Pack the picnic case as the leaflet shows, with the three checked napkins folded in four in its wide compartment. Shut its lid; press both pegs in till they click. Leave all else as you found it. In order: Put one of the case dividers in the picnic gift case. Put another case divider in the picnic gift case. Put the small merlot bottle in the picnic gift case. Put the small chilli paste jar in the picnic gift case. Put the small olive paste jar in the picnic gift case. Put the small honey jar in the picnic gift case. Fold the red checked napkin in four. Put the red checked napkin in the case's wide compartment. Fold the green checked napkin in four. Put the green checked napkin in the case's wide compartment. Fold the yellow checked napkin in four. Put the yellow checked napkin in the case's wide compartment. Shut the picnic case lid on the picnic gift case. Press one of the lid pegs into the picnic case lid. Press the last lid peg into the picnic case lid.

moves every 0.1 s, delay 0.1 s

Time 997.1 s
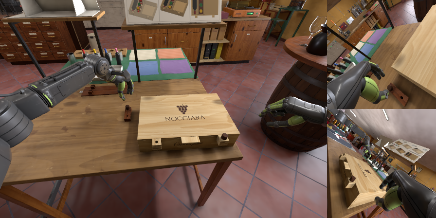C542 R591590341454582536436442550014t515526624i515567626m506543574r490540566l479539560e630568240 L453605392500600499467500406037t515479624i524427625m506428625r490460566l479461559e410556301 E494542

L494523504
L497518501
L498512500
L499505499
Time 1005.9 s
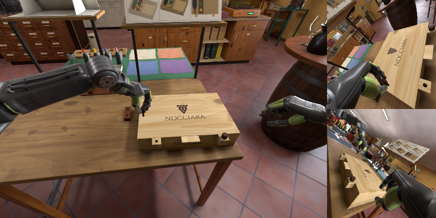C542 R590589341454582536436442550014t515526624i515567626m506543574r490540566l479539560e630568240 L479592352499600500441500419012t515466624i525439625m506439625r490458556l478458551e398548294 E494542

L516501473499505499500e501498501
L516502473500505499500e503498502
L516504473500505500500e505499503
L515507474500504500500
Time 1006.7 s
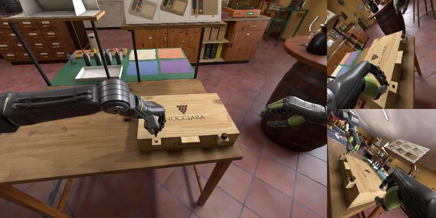C542 R590590342454582536436442550014t515526624i515567626m506543574r490540566l479539560e630568240 L491598332500600500432500427012t515466624i525439625m506439625r490458556l478458551e399550296 E494542

L502503495
hold
L499499499
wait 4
L498500499
L498501499500500499500
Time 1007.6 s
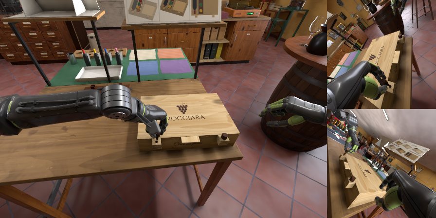C542 R590590342454582536436442550014t515526624i515567626m506543574r490540566l479539560e630568240 L492600331500600500432500427012t516466624i525439625m506439625r490457556l478458551e400551296 E494542

L497502499499500499500
L497502499499500499500
L497502499499500499500
L498501498
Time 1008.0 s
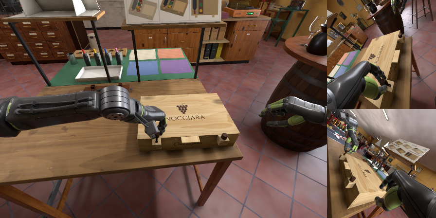C542 R590590342454582536436442550014t515526624i515567626m506543574r490540566l479539560e630568240 L492601330501600499432500427012t516466624i525439625m506439625r490457556l478458551e399552295 E494542

hold
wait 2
L499500499
L499501499
L499502499
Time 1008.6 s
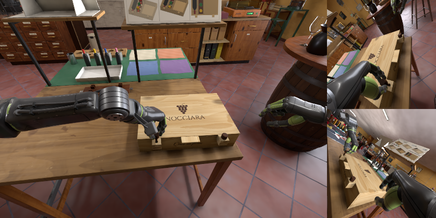C542 R590590342454582536436442550014t515526624i515567626m506543574r490540566l479539560e630568240 L491602330501600498432500427012t516466624i525439625m506439625r490457556l478458551e399553295 E494542

L499502499
L499502499
L499502499
L499501499
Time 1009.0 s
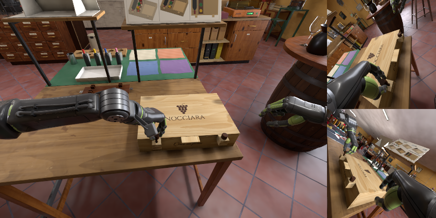C542 R590590342454582536436442550014t515526624i515567626m506543574r490540566l479539560e630568240 L491603330501600498432500427012t516466624i525439625m506439625r490457556l478458551e399554295 E494542

L499501499
L499502499
L499502499t502473489i496516494
L499502499
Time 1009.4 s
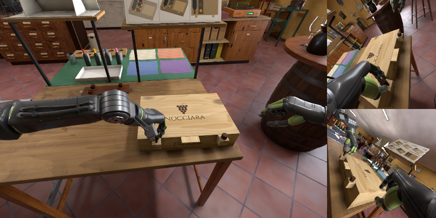C542 R590590342454582536436442550014t515526624i515567626m506543574r490540566l479539560e630568240 L491604330501600498432500427012t516466624i525439625m506439625r490457556l478458551e399554295 E494542

L499502499
L499502499
L499502499
L499502499
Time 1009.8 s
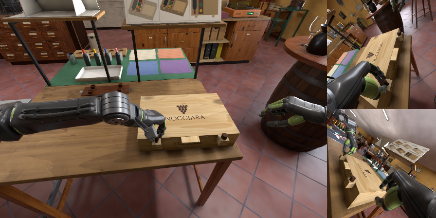C542 R590590342454582536436442550014t515526624i515567626m506543574r490540566l479539560e630568240 L491605330501600498432500427013t515466624i523439625m506439625r490457556l478458551e399555295 E494542

L499502499
L499502499
L499503499
L499503499
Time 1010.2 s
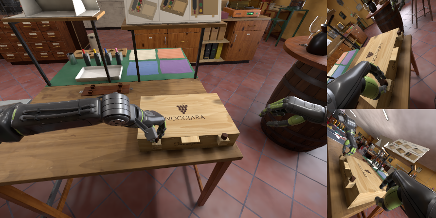C542 R590590342454582536436442550014t515526624i515567626m506543574r490540566l479539560e630568241 L491606330502600498432500427013t515466624i523439625m506439625r490457556l478458551e398556295 E494542

L499503499
L499503499
L499503499
L499499499
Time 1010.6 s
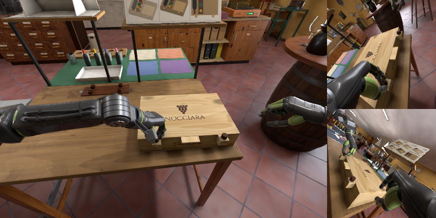C542 R590590342454582536436442550014t515526624i515567626m506543574r490540566l479539560e630568241 L491607330502600498432500427013t515467624i523439625m506439625r490457556l478458551e398557295 E494542

hold
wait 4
L499499499
L499502499
L499505499
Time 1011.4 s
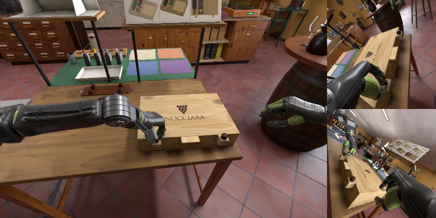C542 R590590342454582536436442550014t515526624i515567626m506543574r490540566l479539560e630568240 L491607330501600498432500427013t515467624i523439625m506439625r490457556l478458551e399557295 E494542

L499507499
L499507499
L498508499
L498508499
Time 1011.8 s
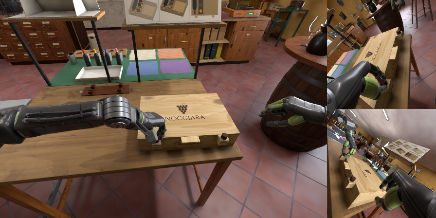C542 R590590342454582536436442550014t515526624i515567626m506543574r490540566l479539560e630568241 L492608331502600499431500427013t515467624i523439625m506440625r490457556l478458551e399557295 E494542

L498507499
L499507499t501473489
L499508499
L498509499
hold
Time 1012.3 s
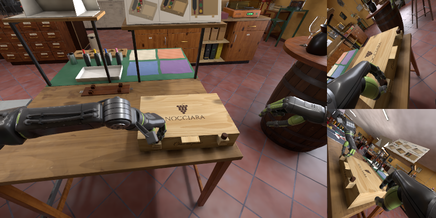C542 R590590342454582536436442550014t515526624i515567626m506543574r490540566l479539560e630568241 L492609331502600499432501427013t515467624i523439625m506440624r490457556l478458551e399558296 E494542

L498510499
hold
Lt504470487i498514495m500513494
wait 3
L499504499499500500500
L499507499
L499507499499500501500
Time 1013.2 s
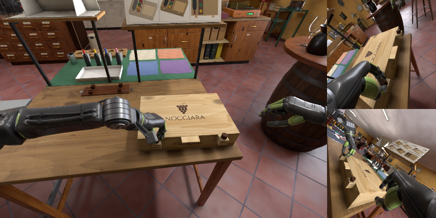C542 R591590342454582536436442550014t515526624i515567626m506543574r490540566l479539560e630568241 L492609331502600499432501427013t516467624i524439625m507439625r490457556l478458551e399558295 E494542

hold
L499506498
L498505498
L499504498
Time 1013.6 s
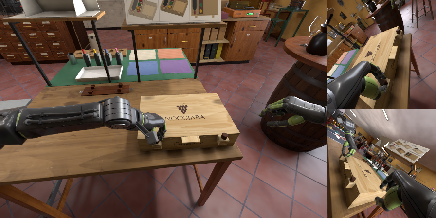C542 R591590342454582536436442550014t515526624i515567626m506543574r490540566l479539560e630568241 L492609331501600499432500427013t516467624i524439625m507439625r490457556l478458551e399558295 E494542

L499503498
L499502498
L499501499
hold
L499500498
L499499498
L499498499
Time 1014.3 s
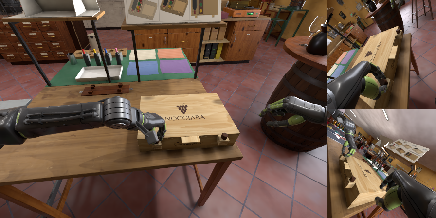C542 R590590342454582536436442550014t515526624i515567626m506543574r490540566l479539560e630568241 L491609330501600499432500427013t516466624i524439625m507439625r490457556l478458551e399558295 E494542

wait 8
L499497499
hold
hold
hold
hold
hold
L499499499
hold
L499500499
Lt503472488m498515493
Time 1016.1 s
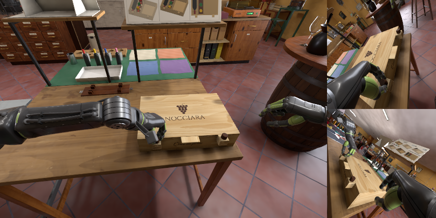C542 R590590341454582536436442550014t515526624i515567626m506543574r490540566l479539560e630568240 L491609330501600499432500427013t515467624i524439625m507439625r490457556l478458551e399558295 E494542

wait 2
Lt503478492i498511496m500511495
Lt501492498i500504499m501503499
Lt500501500i500499500m501498500
Lt500503500i500497500m500496500
Lt500505500i499495500m500495500
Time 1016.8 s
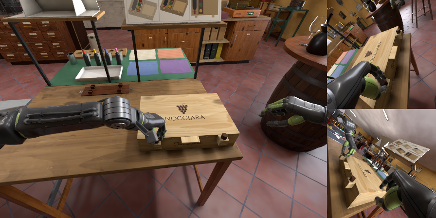C542 R590590342454582536436442550014t515526624i515567626m506543574r490540566l479539560e630568241 L491609330501600498432500427015t515468624i524438626m505439625r490457556l478458551e399558295 E494542

Lt500514500i500487500m500486500r500501502l501502502
Lt500512500m501489500r500502506l500501503
Lt500507500i500493500m501493500r500501504l501502506
Li500499500r500501503l500501503
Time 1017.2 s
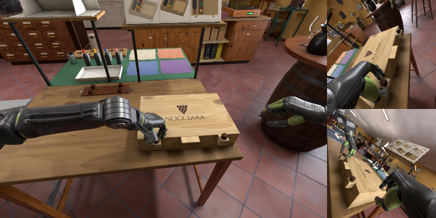C542 R590590342454582536436442550014t515526624i515567626m506543574r490540566l479539560e630568240 L491609330501600498432499427038t515479624i524426626m506427625r490459559l478459553e399558295 E494542

Lr500500502l501502503
Ll500501503
Lr500500502
Lr500500502
Lr500500502l500500501
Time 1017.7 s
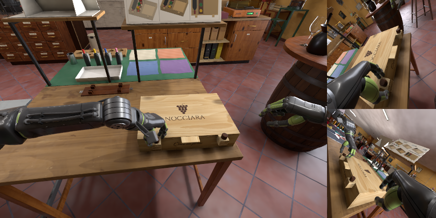C542 R590590342454582536436442550014t515526624i515567626m506543574r490540566l479539560e630568240 L491609330501600498432499427041t515481624i524425626m506425625r490459563l478461559e399558295 E494542

Lr500500502
hold
Lr500501501
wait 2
L499493498
L499487498
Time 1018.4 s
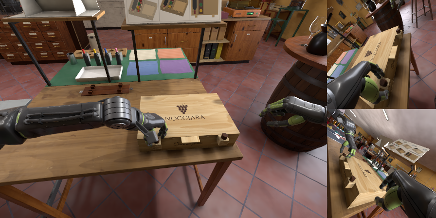C542 R590590342454582536436442550014t515526624i515567626m506543574r490540566l479539560e630568240 L491609330501600498432499427041t515481624i524425626m506425625r490460566l478461559e399558295 E494542

L499481499
L497478499500500499500
L493475499500498497500
L487475499501495495500
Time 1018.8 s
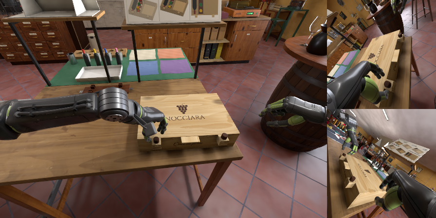C542 R590590341454582536436442550014t515526624i515567626m506543574r490540566l479539560e630568240 L491601330502600498432500427041t515481624i524425626m506425625r490460566l478461559e398554295 E494542

L481477500501494494500
L477481501501494494500e480494483
L474485502501495494500e478496480
L472487502501495495500
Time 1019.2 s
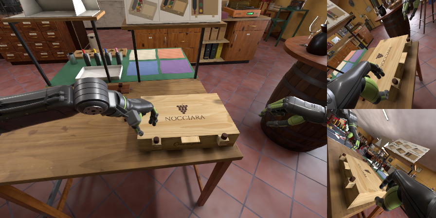C542 R590590341454582536436442550014t515526624i515567626m506543574r490540566l479539560e630568240 L483592331511599501439507421041t515481624i524425626m506425625r490460566l478461559e390552289 E494542

L472489502501494495500
L472491502501494495500
L471492502501493494500
L471492502501493494500
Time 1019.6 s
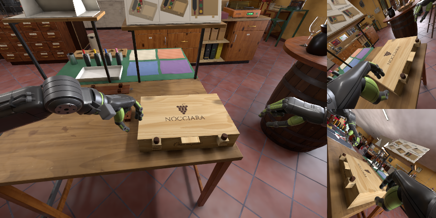C542 R591590342454582536436442550014t515526624i515567626m506543574r490540566l479539560e631568240 L471588332519598503447513416041t515481624i524425626m506425625r490460566l478461559e381553278 E494542

L470493502501492494500
L470493503501491494500
L471494503501491495500
L470495503500492495500
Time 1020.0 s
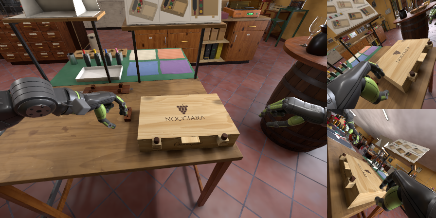C542 R591590342454582536436442550014t515526624i515567626m506543574r490540566l479539560e631568241 L459585334527596508460519410041t515481624i524425626m506425625r490460566l478461559e373554267 E494542

L470495503500492494500
L470496504501491495500
L470497503501491495500
L471497503501492495500
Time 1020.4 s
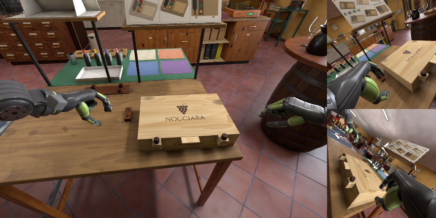C542 R591590342454582536436442550014t515526624i515567626m506543574r490540566l479539560e631568241 L447583336533594513473522406041t515481624i524425626m506425625r490460566l478461559e369555256 E494542

L474498503500493495500
L478499503500494496500
L484499502500496497500
L489499502501497498500
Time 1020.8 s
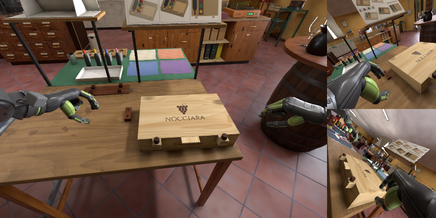C542 R591590342454582536436442550014t515526624i515567626m506543574r490540566l479539560e631568241 L436583338538591517485524404041t515481624i524425626m506425625r490460566l478461559e366555248 E494542

L493499501
hold
hold
hold
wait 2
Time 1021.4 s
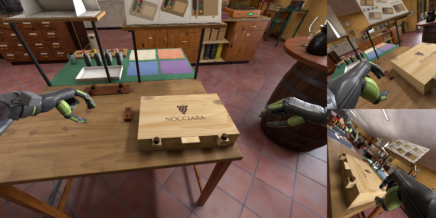C542 R591590342454582536436442550014t515526624i515567626m506543574r490540566l479539560e631568241 L434582338539590518487525404041t515481624i524425626m506425625r490460566l478461559e366555245 E494542

hold
R501496499t500489500i500512500
R503492497500501500500t500483500i500518500
R506487496500502500500
R507484495500502500500
R508482495500502500500
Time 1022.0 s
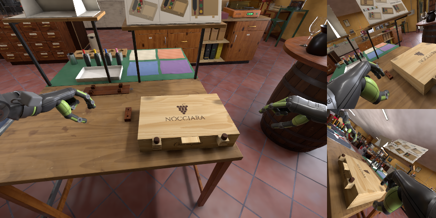C542 R592587341455582536437442551036t515512624i515582626m506543574r490540566l479539560e631569239 L434582338539590518487525404041t515481624i524425626m506425625r490460566l478461559e366555245 E494542

R508483495500503500500
R508483495500503500500
R508482495500502500500
R508482494500502500500
